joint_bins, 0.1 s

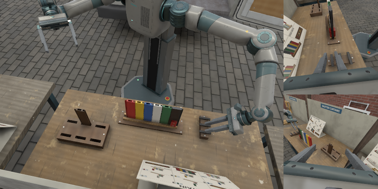R joints 62 40 -37 116 -97 66 -3, 637 -75 394, 40 79 -46, 90 -43 4, 128. L joints 74 99 -105 75 149 -68 71, 373 682 99, 33 -60 -73, -87 -49 0, 32. Torso joints 729. Base. Camera 947 687 955, -48 -38 -79, -64 77 1

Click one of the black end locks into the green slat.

128 128 128 128 128 128 128 255 127 126 125 126 131 130 124 64 128 128 128 128
